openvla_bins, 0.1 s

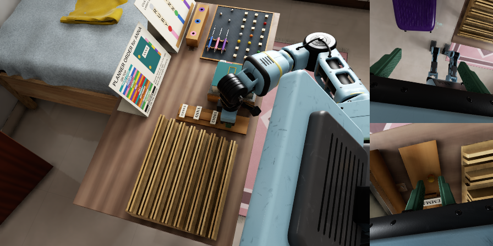R 161 -9 1096, 9 45 89, -25 87 -42, 27. L 22 345 553, 9 44 90, 28 -87 40, 110. Base. Camera 1036, -9 -44 -89

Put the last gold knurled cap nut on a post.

128 130 133 128 126 125 63 128 128 128 128 128 128 255 128 128 128
